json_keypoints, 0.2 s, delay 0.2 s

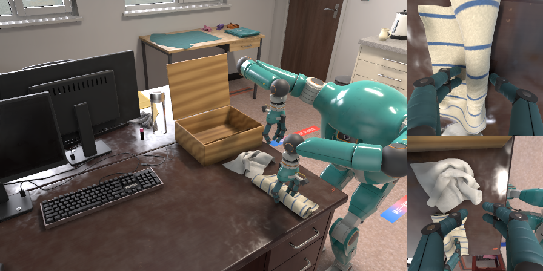R 382 -178 125, 0 0 -100, -100 -1 0, 26, tips 0 -22 146, 12 21 147, -12 21 146. L 507 26 20, 1 -1 -100, 100 1 1, 50, tips 0 34 145, 12 -33 147, -12 -33 146. Base. Camera 1256 599 810, -48 -72 -51, -83 55 1
{"right": {"points": [381.5, -177.8, 245.4, 404.7, -177.7, 125.4, 358.4, -178.0, 125.4], "thumb": [0.0, -22.1, 145.6], "index": [11.5, 21.3, 146.8], "middle": [-11.5, 21.3, 146.4]}, "left": {"points": [506.0, 27.0, 140.1, 541.6, 25.9, 20.3, 471.7, 25.3, 20.0], "thumb": [0.0, 34.1, 145.1], "index": [11.5, -32.9, 146.5], "middle": [-11.5, -32.8, 146.3]}, "base": [0.0, 0.0, 0.000]}

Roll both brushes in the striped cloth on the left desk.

{"right": {"points": [382.0, -174.0, 243.8, 405.0, -173.8, 123.8, 358.9, -174.1, 123.9], "thumb": [0.0, -22.5, 145.7], "index": [11.5, 21.1, 146.9], "middle": [-11.5, 21.4, 146.5]}, "left": {"points": [506.0, 26.9, 148.3, 543.0, 25.9, 28.5, 470.4, 25.2, 28.1], "thumb": [0.0, 35.3, 145.2], "index": [11.5, -34.1, 146.6], "middle": [-11.5, -34.5, 146.3]}}
